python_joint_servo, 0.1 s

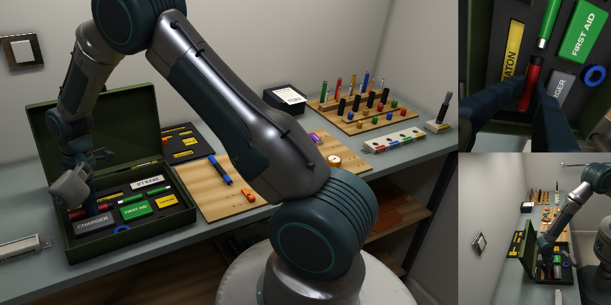R joints -29 49 94 5 42 -66, 520 289 884, -11 0 -99, -99 -3 11, 19. Torso joints 244. Base. Camera -265 309 1572, 73 -37 -57, -44 -90 2
arm.servo_j([-0.508, 0.849, 1.648, 0.082, 0.734, -1.160])
arm.gripper.move(0.019)
torso.move(0.244)
base.move(0.000, 0.000, 0.000)

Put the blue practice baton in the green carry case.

arm.servo_j([-0.508, 0.837, 1.647, 0.080, 0.747, -1.162])
